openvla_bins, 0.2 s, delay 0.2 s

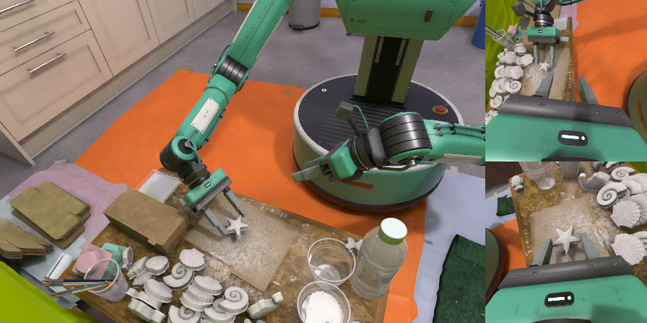R -25 145 716, 62 78 4, -68 56 -48, 57. L 136 22 646, -69 30 66, 56 -35 75, 50. Camera 963, -11 -70 -71

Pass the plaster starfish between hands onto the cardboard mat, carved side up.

128 129 129 128 128 128 108 128 128 128 128 128 128 117
